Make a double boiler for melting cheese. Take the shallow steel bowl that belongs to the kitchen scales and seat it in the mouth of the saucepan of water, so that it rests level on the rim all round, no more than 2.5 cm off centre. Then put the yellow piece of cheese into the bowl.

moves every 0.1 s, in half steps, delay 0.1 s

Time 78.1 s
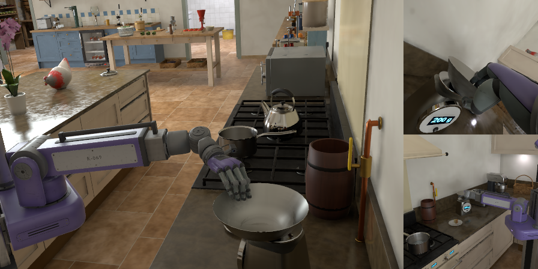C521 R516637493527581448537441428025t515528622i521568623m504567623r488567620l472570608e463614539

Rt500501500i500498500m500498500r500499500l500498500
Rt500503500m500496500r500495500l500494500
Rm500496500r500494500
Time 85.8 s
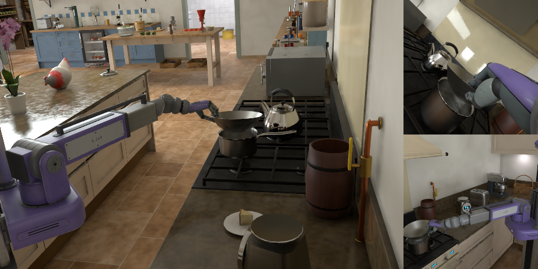C521 R501646685560580507578440518000t512542622i523556621m506556623r487558619l472558608e435621652

R504544499522500493500
R502540499514500495500
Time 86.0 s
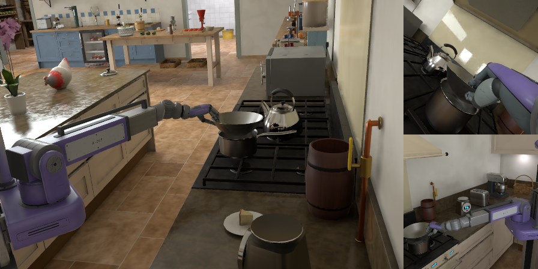C521 R502651686561577516577437511000t513541622i523556621m506556623r488558619l473558608e435629650

R499530498t505538475l502497499
R499518496502500500500t501521490i498493498m499494497r500498499l501498500
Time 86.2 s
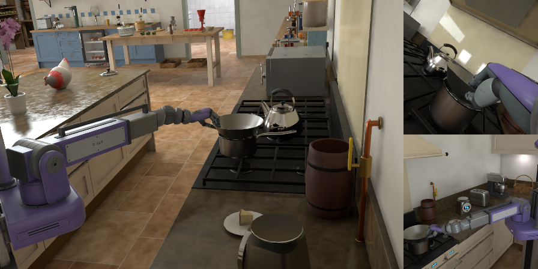C521 R502654686562577517576436509000t513541622i523556621m506556623r488558619l473558608e436631650

R499506496t499500500i501500500m500499500r500501500l500499500
Rt500499500i500501500m500501500l499500500
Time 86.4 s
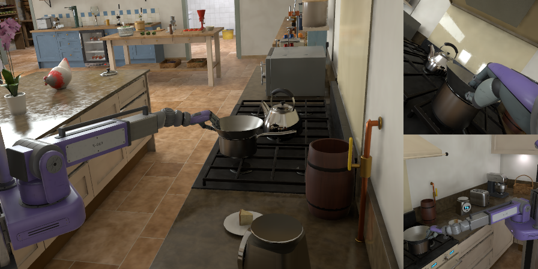C521 R502656686562577518577436509000t512541622i522556621m506556623r487558619l473559608e435633650

hold
Rt500500499i500501500m500501499r500501500l501500500
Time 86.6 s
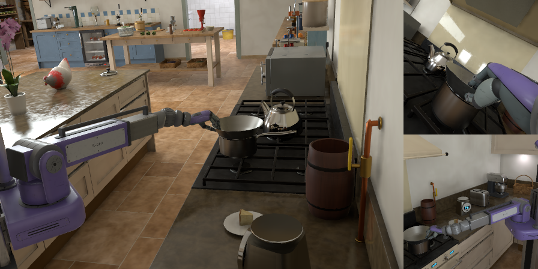C521 R502656686562577518577436509003t513539622i523557622m506557623r487559619l472559608e436633650

Rt500499499i500501500l500503500
Rt500495499i500505501m501505500r500505500l499505500
Rt501491500i500509502m500508501r500508500l499509500
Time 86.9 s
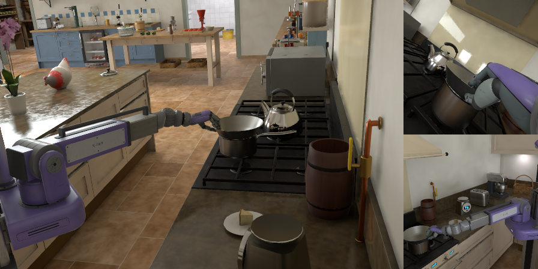C521 R502656686562577518577436509006t513538621i523559622m506559622r487561619l473562608e435633650

Rt502490500i499510501m499511500r500510500l501508500
Ri498505500m498507500r500508500l500507500
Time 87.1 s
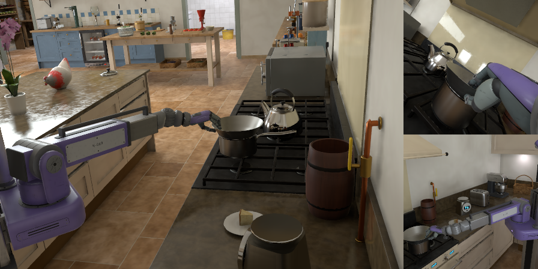C521 R502656686562577518577436509016t513533621i523564623m507564623r487565619l472566608e435633650

Rt501497501m498503500r500503500l500503500
Rm499500500l499500500
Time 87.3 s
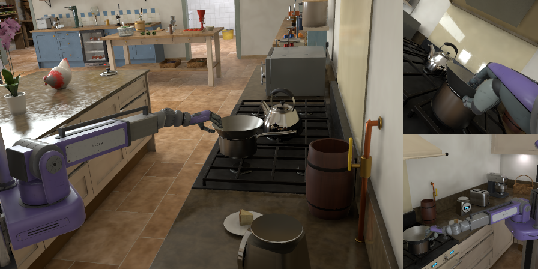C521 R502656686562577518577436509024t514529622i521567623m505569623r487571619l473570608e435633650

Ri500499500m499498500r500498500l500498500
Rt501501500r500498500
Rr500497500
Rm500499500
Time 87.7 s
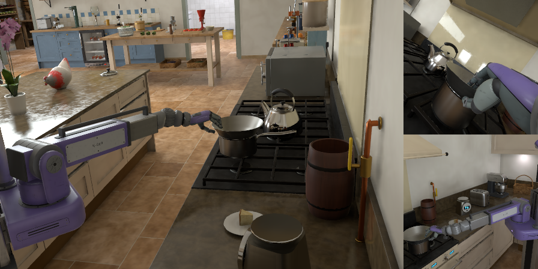C521 R502656686562577518577436509023t515529622i521566623m504567623r487569619l473569608e435633650

hold
R497494497t500498500i500502500m500501500r500501500l500502500
R485478494m500502500
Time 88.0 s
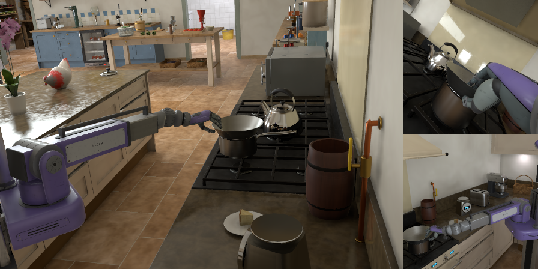C521 R501656686562577518577436509023t515529622i521566623m504566623r487567619l473569608e435633650

R472460489m500501500l500501500
R464448481494494500500t500498500i500502500m500502500r500502500l500501500
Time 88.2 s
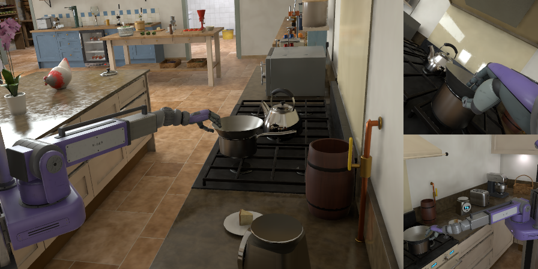C521 R500654685562577518577436509025t515528622i521568623m504568623r487568619l473570608e435632650

R462448472485488502500r500501500
R470452449478480505500t500498500i500502500m500503500r500502500l500502500
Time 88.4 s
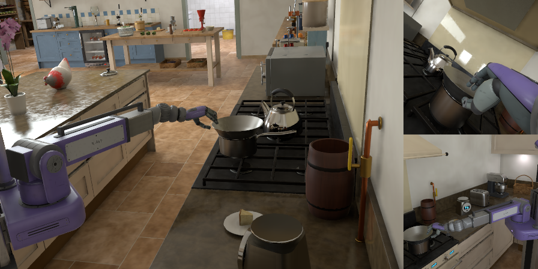C521 R496649683561577517577437513027t515527622i521568623m504568623r487569619l473571608e432628648

R478458422474474506500m500501500
R493468397472472505500t500497500i500503500m500503500r500503500l500503500
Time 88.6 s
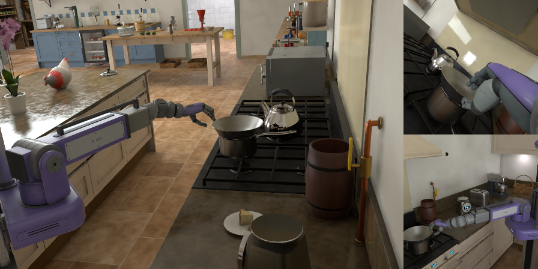C521 R493644678558580515576440523029t515526622i521570623m504570623r487570619l473572608e429622642

R504476386472474505500t500499500i500501500m500501500r500501500l500501500
R521492384472476503500t500497500i500503500m500503500r500503500l500503500
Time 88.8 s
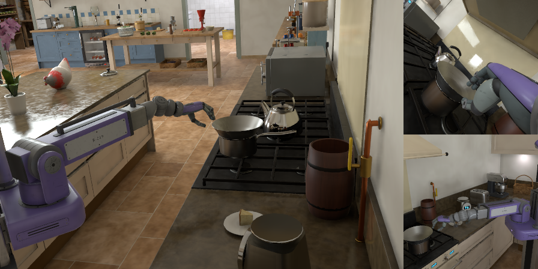C521 R493642668556582513574444536032t515524622i521571623m504571623r487571619l473573608e429618631

R533502385475476502500t500499500i500501500m500501500r500501500l500501500
R543512387475476502500t500496500i500503500m500503500r500504500l500504500
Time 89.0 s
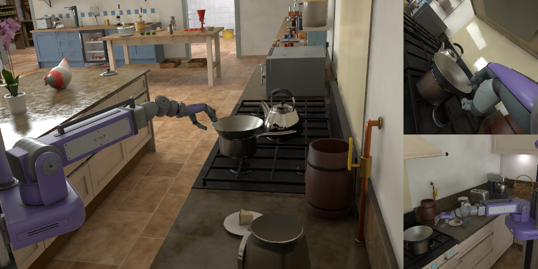C521 R495641656554584509572448547034t515523622i521572623m504572623r487573619l473574608e431615620

R545518388477478502500t500499500i500501500m500501500r500501500l500501500
R547522388477480500500t500496500i500503500m500503500r500503500l500504499
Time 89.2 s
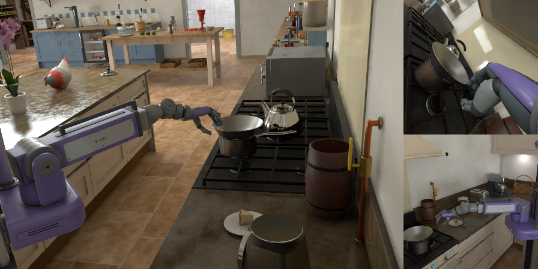C521 R499643645553585507568453557037t515522622i521573623m504574623r487574619l473576607e435614610

R542524389477480500500t500499500i500501500m500501500r500501500l500501500
R538526388477480500500t500496500i500504500m500504500r500504500l500503499
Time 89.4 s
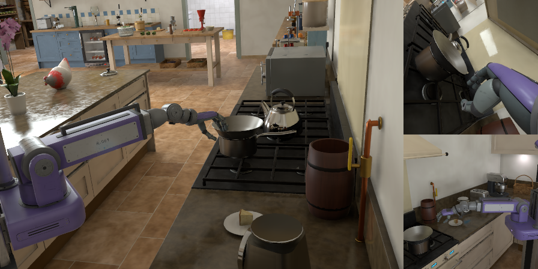C521 R505646632552585503562459567040t514520622i521575623m504575623r487576619l473578607e443615595

R535526387477480500500t501499500i500501500m500501500r500501500l499500500
R531524386479480501500t501496500i500504500m500503500r500503500l499503499
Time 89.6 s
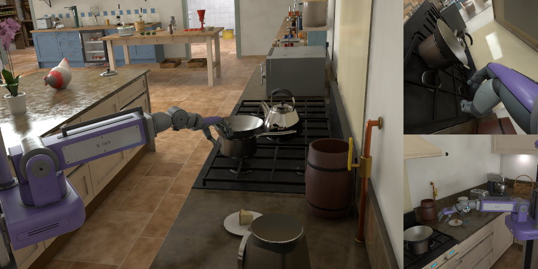C521 R508648623552585501559463572042t514519622i521576623m504576623r487577619l473578607e445615591

R527524385479478503500t500499500i500501500m500501500r500501500l500501500
R523524384479478503500t500496500i500503500m500503500r500503500l500504499
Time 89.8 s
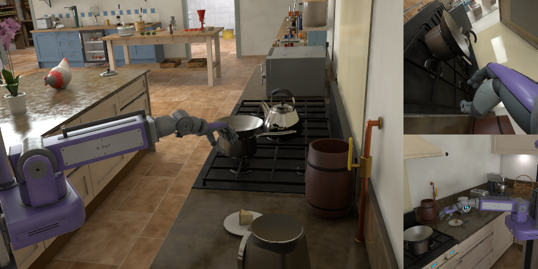C521 R511650612552585499554468578045t515518622i521578623m504577623r487578619l472579607e449616582

R520526381481476503500t500499500i500501500m500501500r500501500l501500500
R515526382481476503500t500496500i500503500m500503500r500503500l500503499
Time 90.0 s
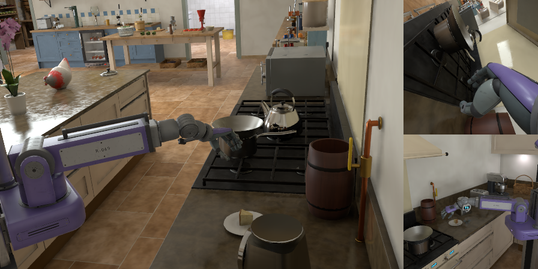C521 R514653601551586497547474584047t515516622i521579623m504579623r487579619l472581607e452617572

R511528383481476503500t500499500i500501500m500501500r500501500l500501500
R503530383481476501500t500496500i500504500m500504500r500504500l499504499
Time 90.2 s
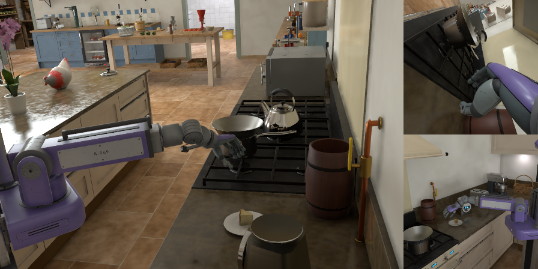C521 R515656589551586496540480589050t515515622i521580623m504580623r487580619l473582606e456617563

R496534384482476499500
R485538387482478498500t500498500m500502500
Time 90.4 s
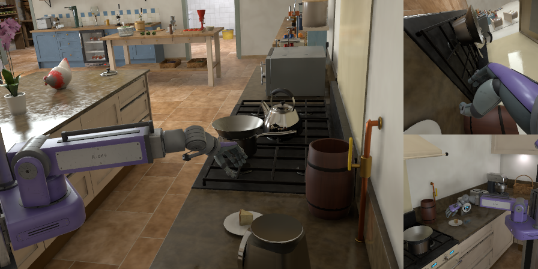C521 R516659578551586496532485594053t515514622i522582623m504582623r487582619l472584606e459618553

R478542391483482496500
R473546401485486492500
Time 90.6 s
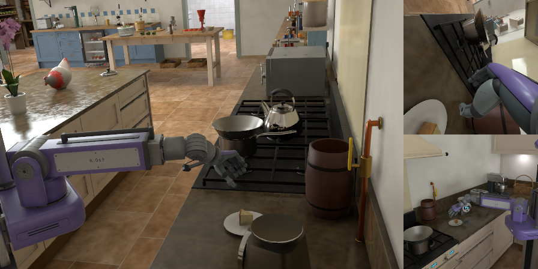C521 R514663566553585495525490596056t515512622i522583623m504583623r487583619l472585606e459620544

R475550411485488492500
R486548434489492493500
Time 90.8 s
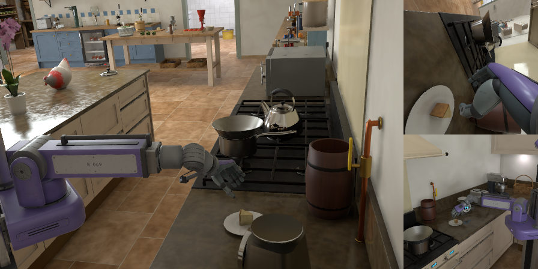C521 R512667557556583494520494598056t515513622i522583623m504583623r487583619l472585606e457624536

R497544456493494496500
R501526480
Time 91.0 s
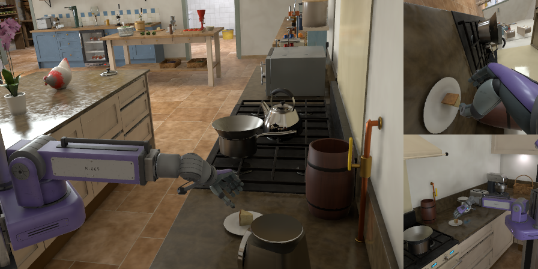C521 R511672551558581493517496598056t515513622i522583623m504583623r487583619l472585606e455628531

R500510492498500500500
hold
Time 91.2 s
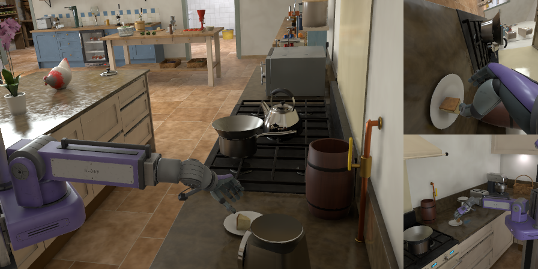C521 R511675549558581493516497599056t515513622i522583623m504583623r487583619l472585606e456630529

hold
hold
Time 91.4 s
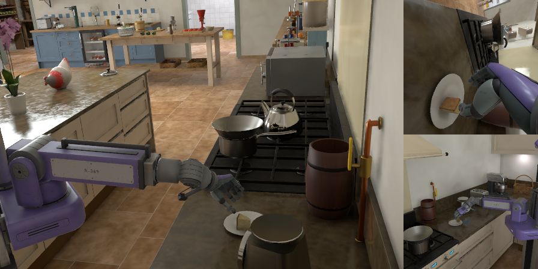C521 R511675549558581492517498599056t515513622i522583623m504583623r487583619l472585606e456630529

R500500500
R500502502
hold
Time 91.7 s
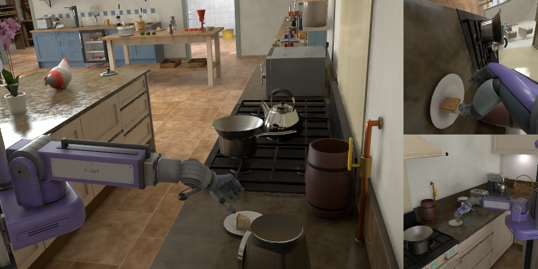C521 R511675549558581492517498599056t515513622i522583623m504583623r487583619l472585606e456630529

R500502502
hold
